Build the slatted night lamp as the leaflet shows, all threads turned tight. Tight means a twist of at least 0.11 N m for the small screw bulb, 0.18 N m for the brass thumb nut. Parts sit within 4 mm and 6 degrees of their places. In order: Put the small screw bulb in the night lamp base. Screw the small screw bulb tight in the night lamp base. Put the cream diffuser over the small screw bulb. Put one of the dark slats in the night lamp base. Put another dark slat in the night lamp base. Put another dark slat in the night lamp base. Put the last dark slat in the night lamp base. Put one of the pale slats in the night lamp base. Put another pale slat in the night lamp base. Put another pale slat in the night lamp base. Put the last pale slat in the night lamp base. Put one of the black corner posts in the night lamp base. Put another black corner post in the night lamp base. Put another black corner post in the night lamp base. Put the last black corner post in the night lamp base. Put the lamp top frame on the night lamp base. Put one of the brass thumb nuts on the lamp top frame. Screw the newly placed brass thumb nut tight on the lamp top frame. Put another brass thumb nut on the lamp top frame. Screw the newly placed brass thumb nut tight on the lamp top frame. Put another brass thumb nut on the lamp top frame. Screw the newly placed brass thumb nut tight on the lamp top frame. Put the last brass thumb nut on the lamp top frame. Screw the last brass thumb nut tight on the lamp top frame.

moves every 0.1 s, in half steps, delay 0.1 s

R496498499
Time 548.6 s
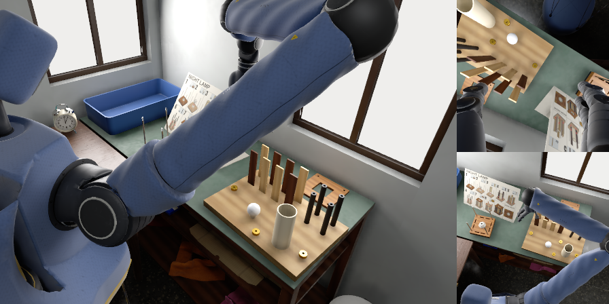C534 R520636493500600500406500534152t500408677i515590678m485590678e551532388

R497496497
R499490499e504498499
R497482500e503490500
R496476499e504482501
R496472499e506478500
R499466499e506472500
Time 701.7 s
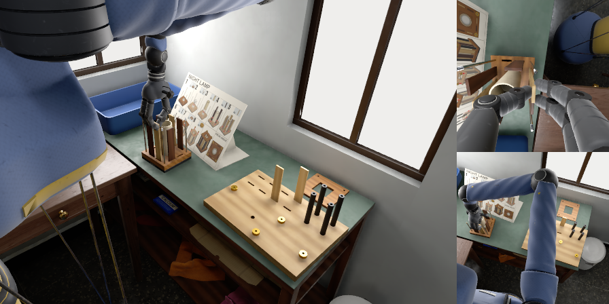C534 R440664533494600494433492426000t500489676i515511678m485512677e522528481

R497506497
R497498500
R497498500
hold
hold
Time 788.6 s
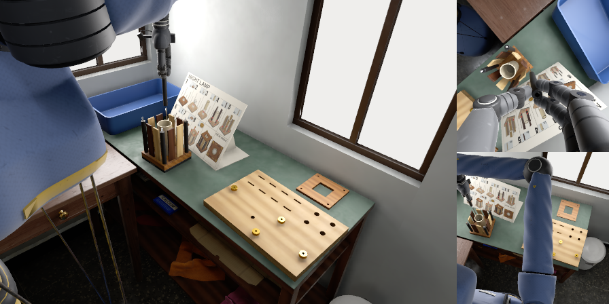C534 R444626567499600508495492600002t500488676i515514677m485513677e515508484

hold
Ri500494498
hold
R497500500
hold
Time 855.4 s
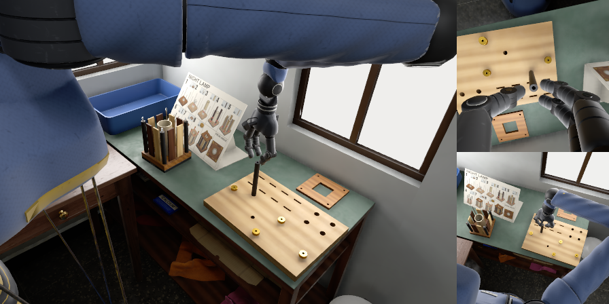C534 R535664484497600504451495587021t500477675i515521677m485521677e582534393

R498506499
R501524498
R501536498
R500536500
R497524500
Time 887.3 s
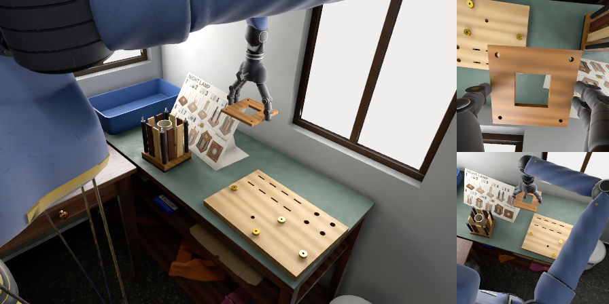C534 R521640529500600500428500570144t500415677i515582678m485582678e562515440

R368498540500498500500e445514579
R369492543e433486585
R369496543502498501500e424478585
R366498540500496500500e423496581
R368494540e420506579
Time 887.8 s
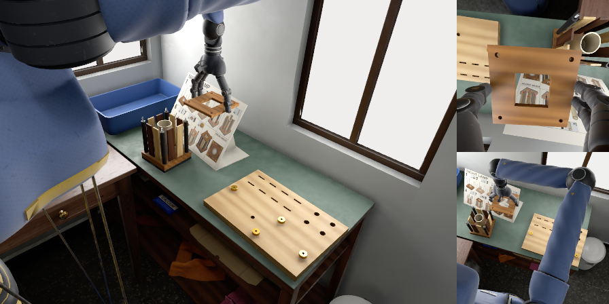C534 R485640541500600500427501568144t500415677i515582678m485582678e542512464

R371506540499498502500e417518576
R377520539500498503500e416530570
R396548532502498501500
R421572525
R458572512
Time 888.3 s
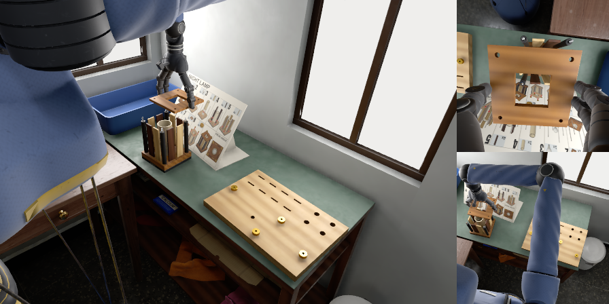C534 R454648551500600499426501567144t500415677i515582678m485582678e521522481

R485552503
R498526499
hold
Rt500521504i500483504m500482504
hold
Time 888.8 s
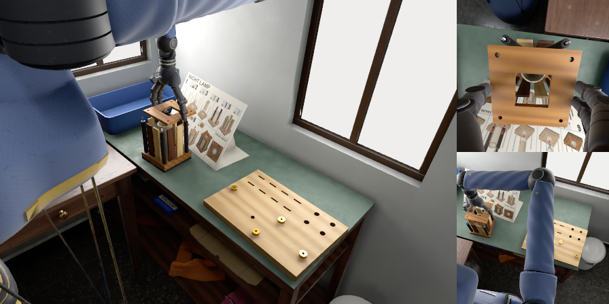C534 R450658552500600499426500567144t500415677i515582678m485582678e520527482

R495498496
R486500488
R479504479
R474504475e495502503
R475502476
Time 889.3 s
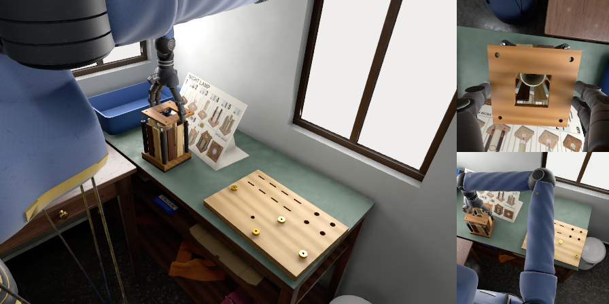C534 R448659549500600499426500567144t500415677i515582679m485582678e520528483

R483500486
hold
hold
hold
R499498502
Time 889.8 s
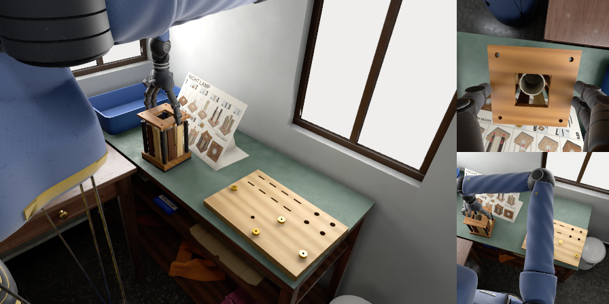C534 R445659547500600499426500567144t500415677i515582679m485582678e519528483

R499500502
R497504500
R497508500
R497508500
R498508499
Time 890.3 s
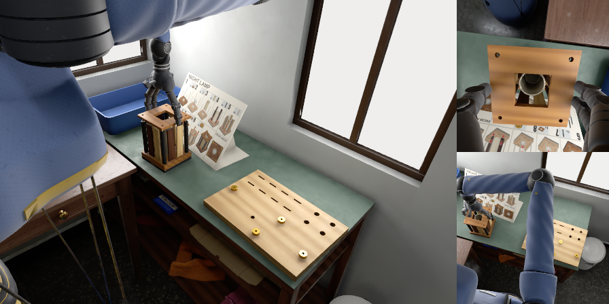C534 R445661547500600499426500567144t500415677i515582679m485582678e519529483

R498508499501500498500
R497508497
R496508499
R497510500
R497508500
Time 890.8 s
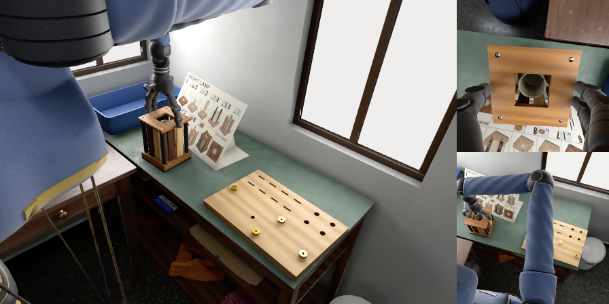C534 R445664547500600500426500567144t500415677i515582679m485582678e518531483

R498508499
R498496499
R498496499
hold
hold
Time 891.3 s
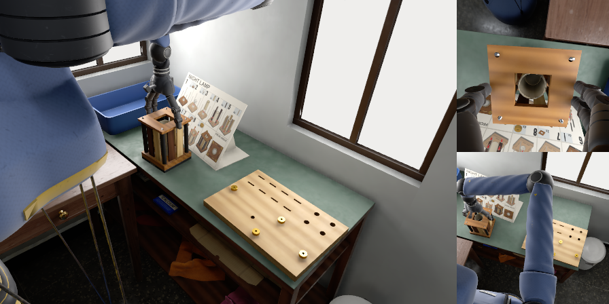C534 R445664547500600500426500567144t500415677i515582679m485582678e518532483

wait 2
Rt500519504i500485503m500485503
Rt500515504i500488503m500488503
Rt500507503i500497502m500496503
Rt500499502i500500502m500503502
Rt500494500i500507500m500508500
Ri500507499m500507499
Rt500496499
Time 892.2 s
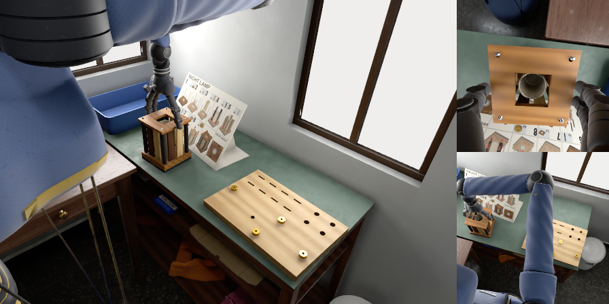C534 R446664547500600500426500567151t500412678i515585680m485586679e519532483

hold
hold
R496484499
R497470500
R498468499
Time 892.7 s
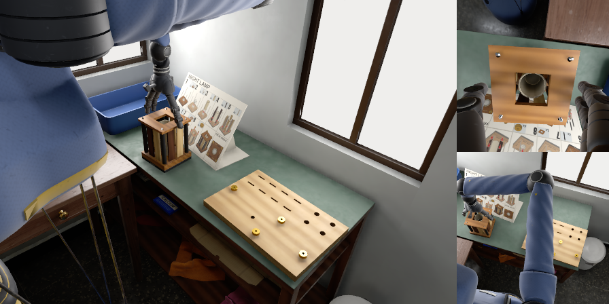C534 R445662547500600500426500567152t500408677i515590678m485590679e519531483

R497474497
hold
R497494500
hold
hold
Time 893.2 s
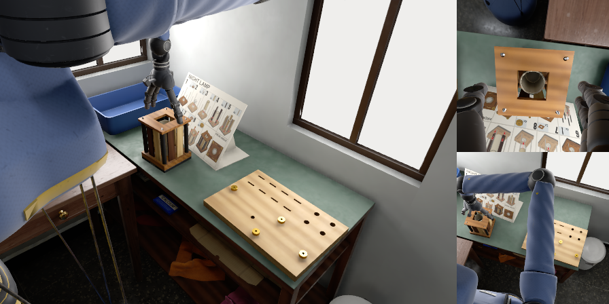C534 R445658547500600500426500567152t500408677i515590678m485590679e520528483

R505474494t500504500i500496500m500496500
R516452485500496500500t500512500i500489500m500488500
R534456469500472500500i500489499e538454474
R555474455500444500500t500510499i500490499m500490499
R567490447500432500500t500507499i500490499m500490499
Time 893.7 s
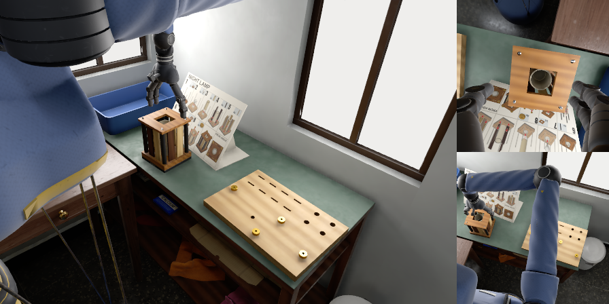C534 R453650541500600500413500549134t500421677i515577678m485577679e528519477

R569506444500430500500t500506500i500488500m500490500
R569516444500432500500t500506500i500488500m500489500e553478453
R569518444498434499500t500507500i500487500m500488500e550482454
R569518444498436499500t500508500i500488500m500489500e549482452
R571518442500436500500t500508500i500488500m500489500e549484449
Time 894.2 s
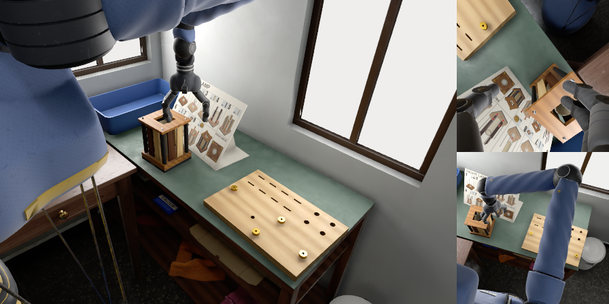C534 R471654527500600501400500493107t500431677i515560678m485561678e540514466

R569520441500436500500t500508500i500488499m500488500e546484450
R569518444500436500500t500509500i500488494m500488498e543484450
R569518444498436499500t500509500i500488489m500488492e549506442
R569518444498436499500t500510499i500487484m500488485e561532429
R572520443500434500500t500509500i500489489m500489485e570550415
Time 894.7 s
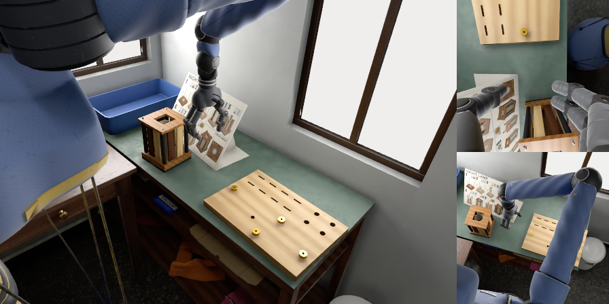C534 R491660512500600500423500437074t500444677i515539669m485542673e553510452

R569520444500434500500t500512492i500490493m500490490e557530425
R567528444500432500500t500512487i500498498m500491496
R563538448501432498500t500512484i500496500m500497499
R557546454501442498500t500511489i500497500m500496500e536546439
R547560461498454499500t500509495e541592430
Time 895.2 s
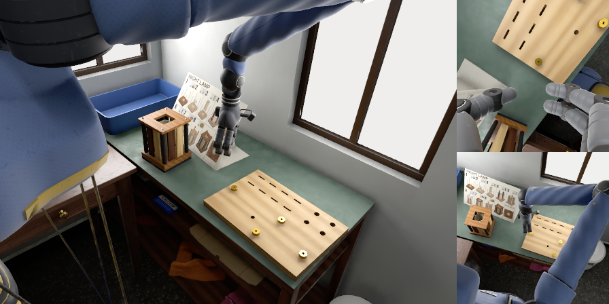C534 R511670496500600500479500402040t500465660i515528660m485529660e569519430

R535578472498474499500t500507499m500498500e526596451
R519588484501492498500t500497503i500497499m500497499e506578484
R504586495t500494501i500499500m500499500e492558509
R497590497t500502499
R496570502i500501500m500501500
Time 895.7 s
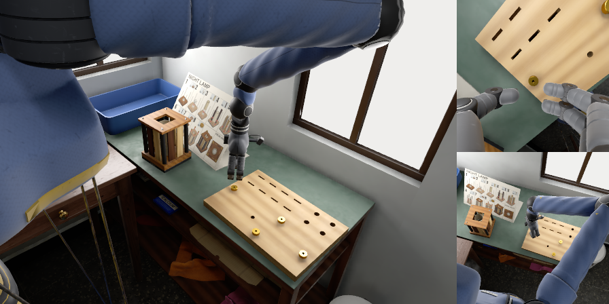C534 R517693492500600500491500400036t500467660i515526660m485526660e570539426

R497550497i500501500e495550496
R497522497e502538486
Re502516491
hold
R497498500
